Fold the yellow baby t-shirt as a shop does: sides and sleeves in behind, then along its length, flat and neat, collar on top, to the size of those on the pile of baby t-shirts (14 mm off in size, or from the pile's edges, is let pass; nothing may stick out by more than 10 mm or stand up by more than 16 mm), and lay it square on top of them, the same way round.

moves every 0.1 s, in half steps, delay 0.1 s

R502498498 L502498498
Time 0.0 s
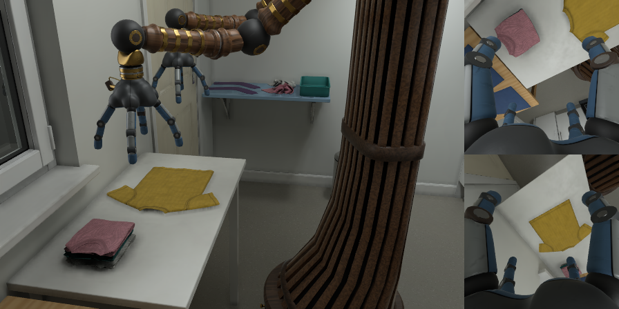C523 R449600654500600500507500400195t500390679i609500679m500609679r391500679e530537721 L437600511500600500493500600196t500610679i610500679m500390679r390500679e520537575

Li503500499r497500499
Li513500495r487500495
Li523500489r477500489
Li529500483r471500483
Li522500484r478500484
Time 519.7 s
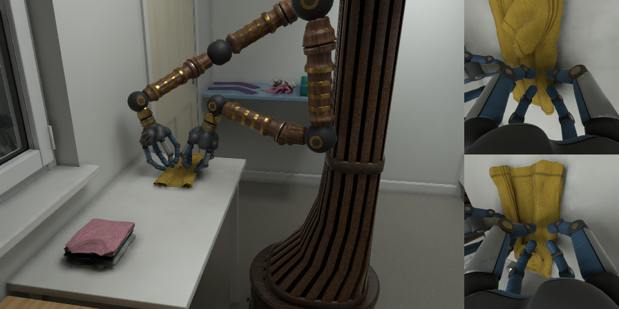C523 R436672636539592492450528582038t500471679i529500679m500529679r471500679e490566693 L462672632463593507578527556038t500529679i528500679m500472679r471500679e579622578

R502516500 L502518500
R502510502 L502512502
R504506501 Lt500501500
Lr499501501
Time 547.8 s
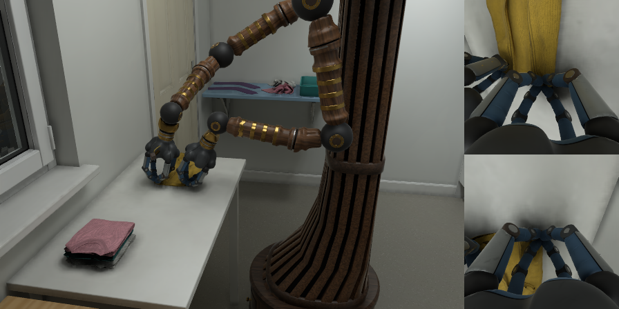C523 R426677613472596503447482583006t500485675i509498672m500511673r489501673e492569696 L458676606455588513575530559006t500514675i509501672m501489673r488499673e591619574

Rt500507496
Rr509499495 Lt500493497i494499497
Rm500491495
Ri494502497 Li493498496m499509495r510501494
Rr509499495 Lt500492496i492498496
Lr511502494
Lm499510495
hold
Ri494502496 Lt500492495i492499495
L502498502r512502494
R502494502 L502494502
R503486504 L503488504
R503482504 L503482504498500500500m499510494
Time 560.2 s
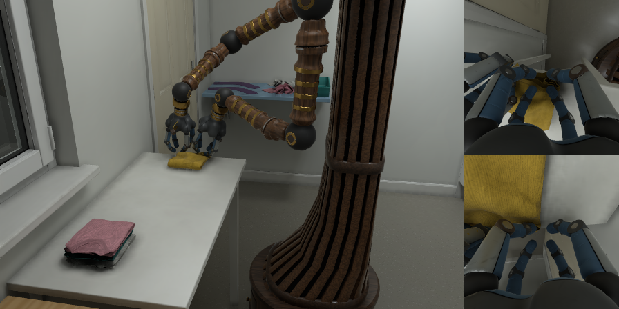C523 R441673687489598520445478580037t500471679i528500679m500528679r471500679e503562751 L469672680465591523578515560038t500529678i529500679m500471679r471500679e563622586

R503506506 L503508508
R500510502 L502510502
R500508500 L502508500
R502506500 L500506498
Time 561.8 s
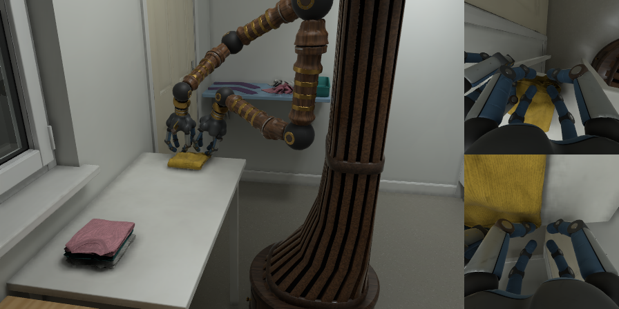C523 R441673689490598519445479580040t500468680i528500679m500528679r471500679e504562753 L470670681465591523578515560038t500529678i529500679m500471679r470501680e562622587

R502480502488500504500t500503498e517496528 L504476489502502498500
R502488500482500503500e525504530 L503488483501502494500
R502492500478500501500e534508537 L503488479501502494500
R504494501474500502500e541512540 L502486477501502494500
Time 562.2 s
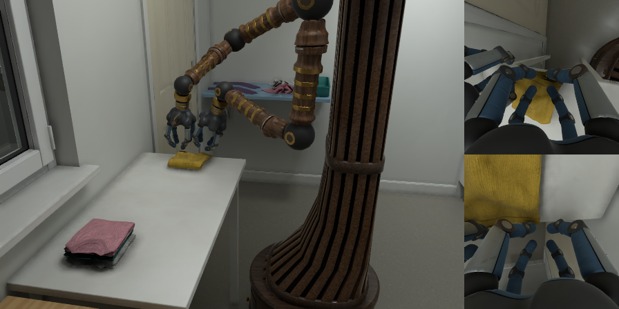C523 R441668689488599510445485582038t500470679i528500679m500528679r471500679e508561760 L470665679467591524579513560038t500529678i529500679m500471679r471501679e562622586

R508494501472500502500 L504486475501502492500
R508492501470500505500 L502486473501504492500
R506494501468500505500 L502486471503504491500
R508494501468498503500 L501488469502504489500
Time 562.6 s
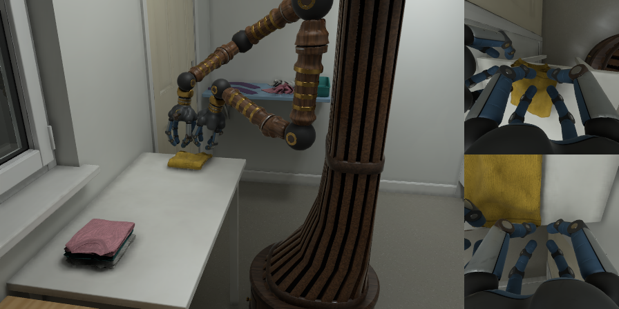C523 R442667688486598490445501584038t500471679i528500679m500529679r471500679e518564769 L471662674472593526581508558038t500529678i529500679m500471679r471501679e563622585

R510494498468498503500e553518530 L499488468500504490500
R510496498468498503500 L495488466500504490500
R510496498470498503500 L495490466502504489500
R514496496472498500500 L493492467502504489500
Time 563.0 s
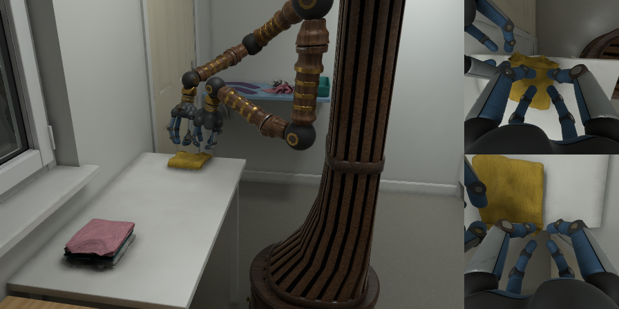C523 R444666688484593466444519580038t500471679i528500679m500529679r471500679e531569776 L471660668480594528583502555038t500529678i529500679m500471679r471501679e562622585

R521498491472498500500 L491494469502504488500
R526498486472498502500 L489496469502504488500
R528498483474498502500 L487498470502504489500
R530500483474498500500e542532497 L487500470500504490500
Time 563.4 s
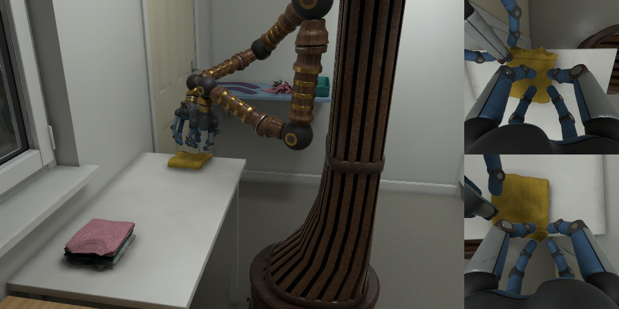C523 R447665686483583447442535574038t500471679i528500679m500529679r471500679e542575778 L469658661489595530585493553038t500529678i529500679m500471679r471501679e560622585

R529502481474498500500 L485502470500504490500
R525500482476498502500 L484502474502504489500
R524498484480496503500 L482504477502504489500
R520500487484496501500 L482506476500502490500
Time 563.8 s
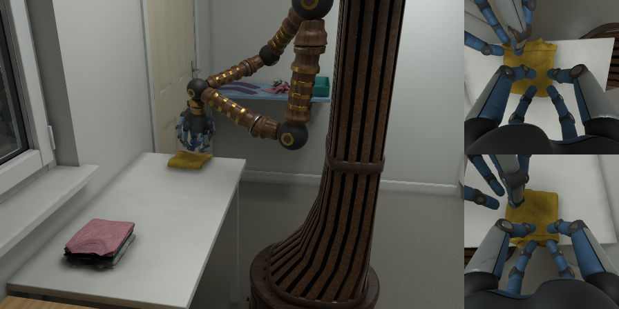C523 R453665681483571432441548565038t500471679i528500679m500529679r471500679e552583777 L466659656497595532586486550038t500529678i529500679m500471679r471501679e555622586

R517502489486498500500 L482504478501502492500
R513502492486498500500 L485506480501504494500
R511502492488498502500 L485506482503502493500
R511502492490498502500 L485506484501502494500
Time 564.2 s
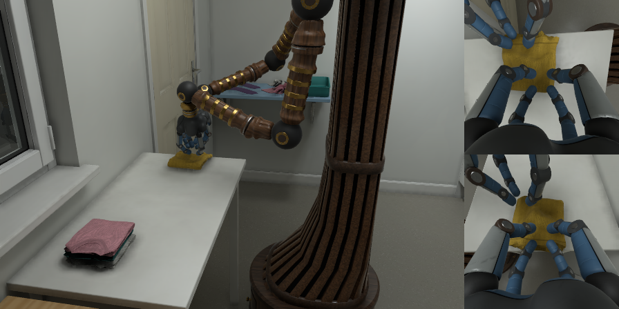C523 R457665679484563424439555558038t500471679i528500679m500529679r471500679e559589774 L462660652504595532586480548038t500529678i529500679m500471679r471501679e550622587

R509502494492500501500 L488506488501502496500
R506502497494500501500 L493504491499502496500
L497500494500500498500
hold
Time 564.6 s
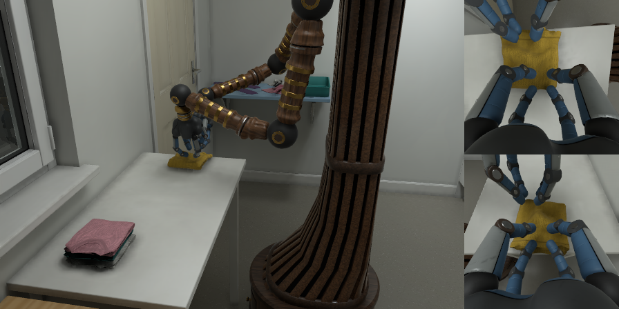C523 R458665678484558420438557554038t500471679i528500679m500529679r471500679e562592772 L459662649509594533585476546038t500529678i529500679m500471679r471501679e547621587

hold
hold
R504506489
R507514483
R510518486
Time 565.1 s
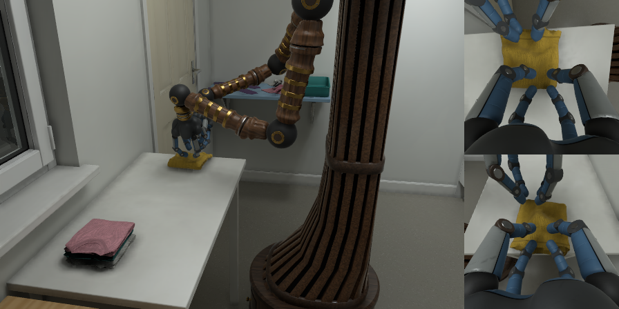C523 R458666678484557420438558553038t500471679i528500679m500529679r471500679e562593771 L459662649509594533585476547038t500529678i529500679m500471679r471501679e546621587

R509520494e497504492
R506522497
R502518498
R500512498
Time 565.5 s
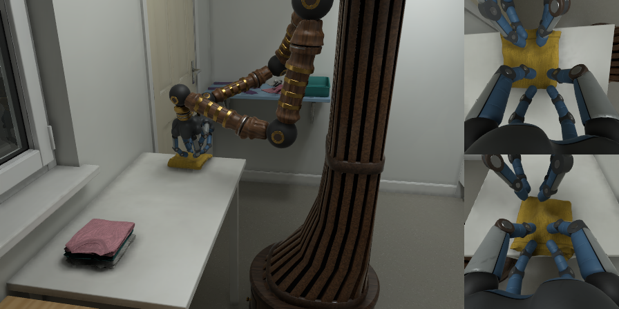C523 R460671676484557420438558553038t500471679i528500679m500529679r471500679e562594769 L459662649509594533585476547038t500529678i529500679m500471679r471501679e546621587

R500506498
R498502498
R494500501
R492500501 L500502500
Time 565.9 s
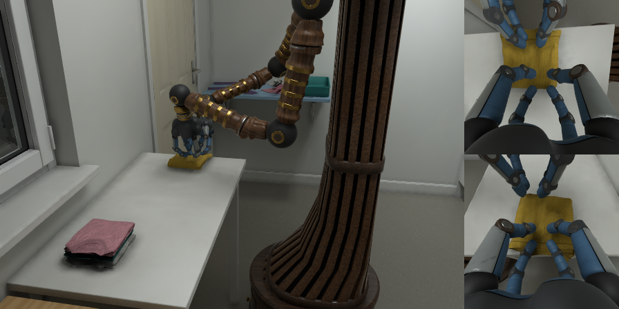C523 R459673676484557420438558553038t500471679i528500679m500528679r471500679e562595768 L459662649509594533585476547038t500529678i529500679m500471679r471501679e547621587

R492502499 L498508500
R494504499m500501500 L500512500
R498504498 L502516498
R500506498m499503501r499502500 L502520498
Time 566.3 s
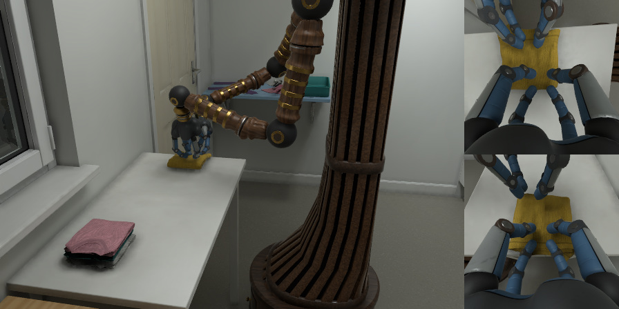C523 R458673676484557420438558553036t500471679i528500679m501527678r472499679e560595767 L458663649509594533585476546038t500529678i529500679m500471679r471501679e546621587

R502506498 L502522498
R502506498m498505502r498503501 L500526498
L500528498
Rm497506503r497504502 L502526498
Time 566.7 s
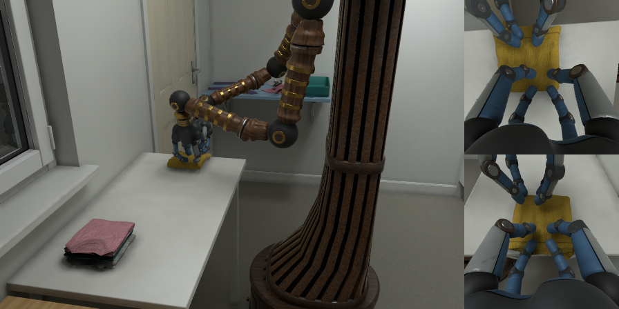C523 R458674677484557420438558554035t500471679i528500679m502526677r473498678e560595767 L459669649509594533585476546038t500529678i529500679m500471679r471501679e547621587

Rm497507503r496504502 L501522496
Rm497508503r496505502 L501518496
Rm496508503r495505502 L501514496r500499500
Rm496509503 L501510496
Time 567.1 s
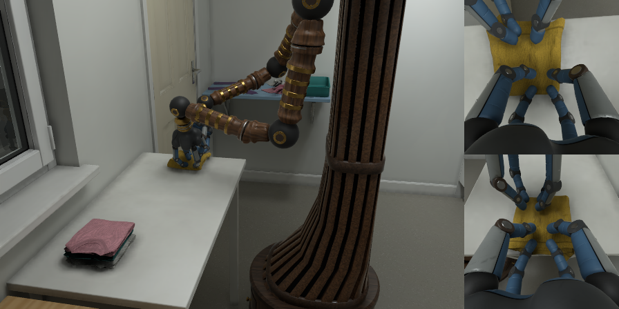C523 R457674677484558420438558554035t500471679i528500679m502526678r473498678e560595767 L458674649509594533585476546038t500529678i529500679m500471679r473501678e548621587

Rr495505502 L502510498r497498501
Rm496509503r495506502 Lr495498502
Rm495510503r494506502 Lr494497503
Lm498497501
Lr493496504
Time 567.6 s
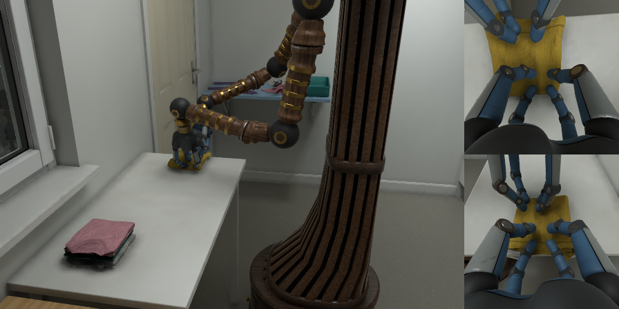C523 R458674676484558420438558554036t500471679i528500679m501527678r473499679e560595767 L458675649509594533585476547036t500529678i529500679m501473678r475502677e548621587

Rm495510503r494506502 L502506498r492496504
Lm498497502r492496504
Rm495511504r493506502 Lm498496502r491495504
Lr490495505
hold
L502504498m498496502r489494505
Rm495511503r493506502 L502492498m498496502
R500506500 L502480498m498496502r488494505
L502472498
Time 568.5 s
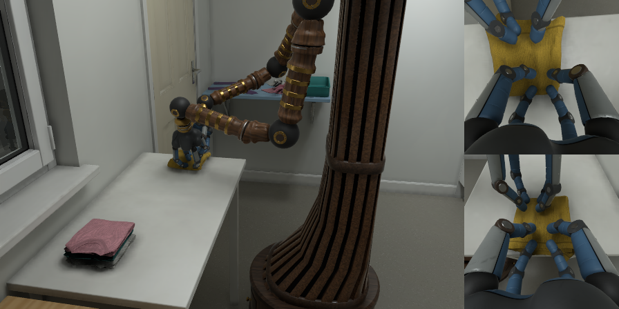C523 R458673676484557420438558554037t500471679i528500679m500528679r472500679e560595767 L458674649509594533585476547038t500529678i529500679m499471679r472499679e548621587

Rm495512504 L504470497m501500500
L509472494m501502499r500501499
L515478494r507504497
Rm496512504 L519492491m501502499r508504497
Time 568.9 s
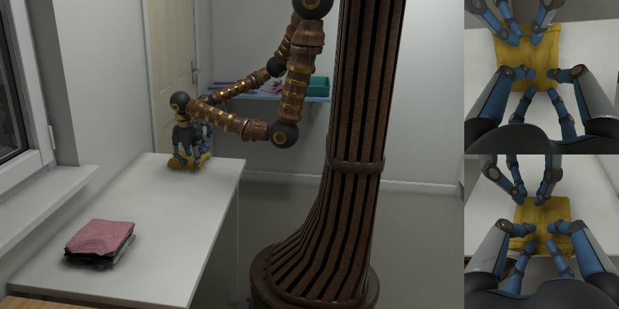C523 R457673676484557420438558554037t500471679i528500679m500528679r471500679e560595767 L459668648509594533585476547040t500529678i529500679m499469680r463496682e548621587

Rm496512504 L521506491
L513516494
L504524497
Rm496512503 L500528498
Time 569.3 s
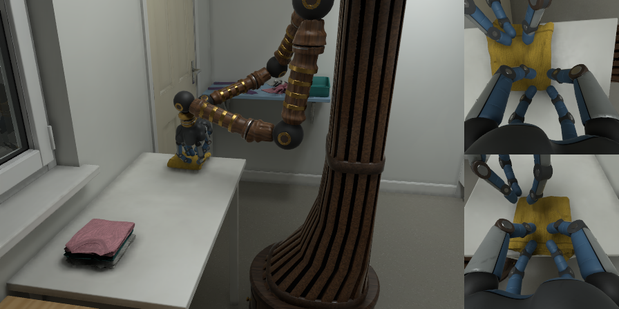C523 R457673676484557420438558554038t500471679i528500679m500528679r471500679e560595767 L463668647509594533585476547038t500529678i529500679m500471679r470499680e552622585

L500526498
L502522498
Rm496513504 L501518496
Rr494506503
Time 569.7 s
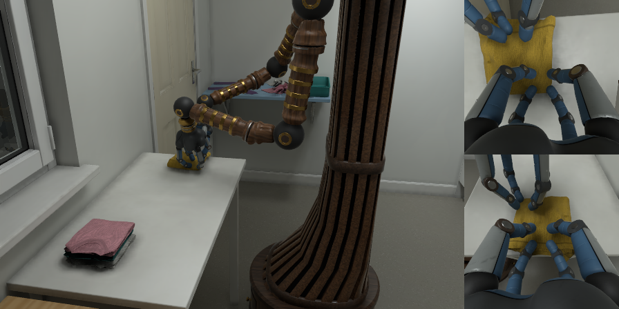C523 R457673676484557420438558554038t500471679i528500679m500528679r471500679e560595767 L463674647509594533585476546037t500529678i529500679m501472678r471500679e552622585

Lm498497501r499500500
hold
Rm497512504r494505502 L502502500m497496502
L502490500r498499501
L502476500m497495502r498499501
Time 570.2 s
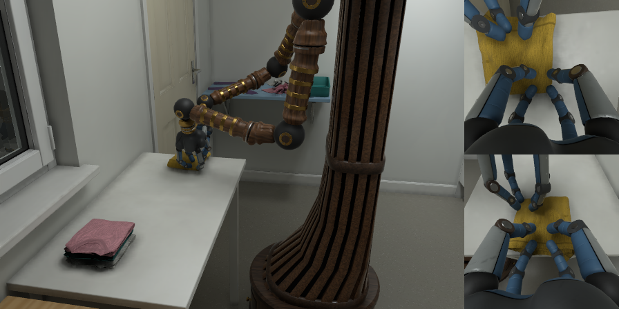C523 R457673676484557420438558554038t500471679i528500679m500529679r471500679e560595767 L462675647508594533585476547035t500529678i529500679m502474677r473501678e553622585

L500460500m497496502
L494450501m499498501
L469458509m501501500
L444472517m502502499
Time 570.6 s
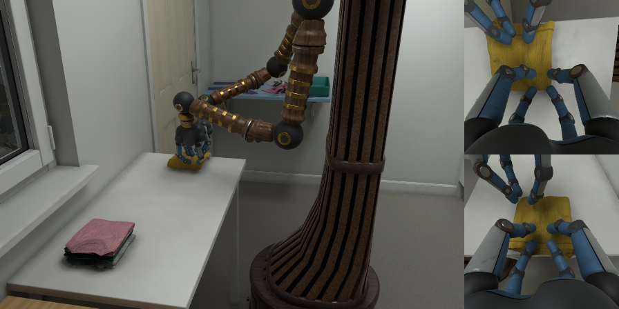C523 R457673676484557420438558554038t500471679i528500679m500529679r471500679e560595767 L462667647508594533585476547040t500529678i529500679m498469680r471500679e551621586

L433484523
Rr493505501 L436494520
L452502514
L471510507
